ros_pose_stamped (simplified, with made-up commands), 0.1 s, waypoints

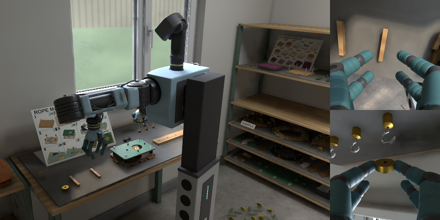R 516 -275 96, 62 -44 -65, 58 82 0, 22, tips 19 -19 131, 19 19 131, -19 34 133, -19 -34 133. L 325 261 125, 0 0 -100, -3 -100 0, 34, tips 18 25 131, 19 -25 131, -19 -26 131, -19 25 131. Base. Camera -686 1075 820, 56 -76 -34, -79 -61 4
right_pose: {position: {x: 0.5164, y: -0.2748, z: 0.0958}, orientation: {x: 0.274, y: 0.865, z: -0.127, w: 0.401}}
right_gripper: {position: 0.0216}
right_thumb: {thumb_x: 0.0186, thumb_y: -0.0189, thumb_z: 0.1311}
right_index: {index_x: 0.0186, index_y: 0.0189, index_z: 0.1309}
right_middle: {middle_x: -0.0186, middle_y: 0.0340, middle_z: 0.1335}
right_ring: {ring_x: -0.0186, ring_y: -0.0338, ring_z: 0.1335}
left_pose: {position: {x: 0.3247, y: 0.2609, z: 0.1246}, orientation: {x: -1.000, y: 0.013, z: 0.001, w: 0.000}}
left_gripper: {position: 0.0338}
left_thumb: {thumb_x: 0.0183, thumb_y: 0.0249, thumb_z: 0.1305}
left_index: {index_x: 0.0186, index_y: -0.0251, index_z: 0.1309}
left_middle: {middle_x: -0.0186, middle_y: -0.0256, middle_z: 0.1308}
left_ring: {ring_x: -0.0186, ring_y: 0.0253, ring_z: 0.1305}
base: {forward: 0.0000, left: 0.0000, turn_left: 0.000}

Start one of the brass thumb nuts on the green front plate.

right_pose: {position: {x: 0.5166, y: -0.2751, z: 0.0955}, orientation: {x: 0.274, y: 0.865, z: -0.127, w: 0.401}}
right_gripper: {position: 0.0071}
right_thumb: {thumb_x: 0.0186, thumb_y: -0.0031, thumb_z: 0.1260}
right_index: {index_x: 0.0186, index_y: -0.0066, index_z: 0.1197}
right_middle: {middle_x: -0.0186, middle_y: 0.0423, middle_z: 0.1333}
right_ring: {ring_x: -0.0186, ring_y: -0.0420, ring_z: 0.1333}
left_pose: {position: {x: 0.3244, y: 0.2612, z: 0.1243}, orientation: {x: -1.000, y: 0.013, z: 0.001, w: 0.001}}
left_gripper: {position: 0.0342}
left_index: {index_x: 0.0186, index_y: -0.0248, index_z: 0.1309}
left_middle: {middle_x: -0.0186, middle_y: -0.0260, middle_z: 0.1307}
left_ring: {ring_x: -0.0186, ring_y: 0.0256, ring_z: 0.1306}
